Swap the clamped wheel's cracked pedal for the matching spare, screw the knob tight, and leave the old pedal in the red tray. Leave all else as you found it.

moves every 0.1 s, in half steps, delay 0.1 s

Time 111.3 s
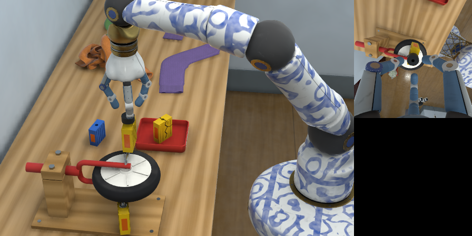C536 R470696533499600500592501461050t500467646i530516646m474518646e542636495

R544438495t500484500i515510500m483508500e536480494
R551442494i509506500e542478494
R544454495i504503500m493503500e531488490
R528466495e517492490
R514482498e508496497
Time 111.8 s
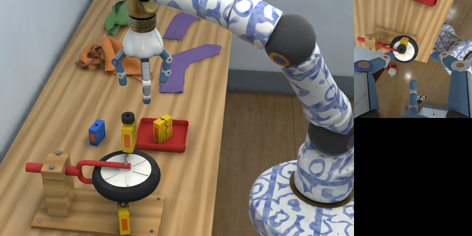C536 R481681531499600500592501461089t500448646i546526646m455526646e551632492

hold
hold
R500500500
hold
hold
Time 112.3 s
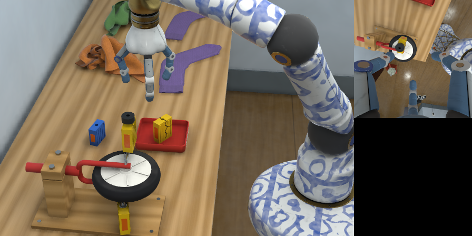C536 R482680531499600500592501461089t500448646i546526646m454526646e552632492

hold
hold
hold
hold
hold
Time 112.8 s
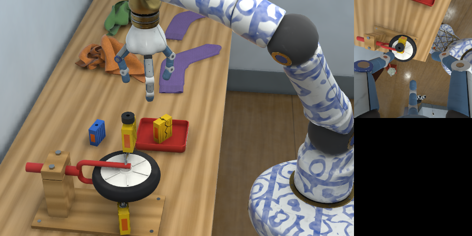C536 R482680531499600500592500461089t500448646i546526646m454526646e552631492

done
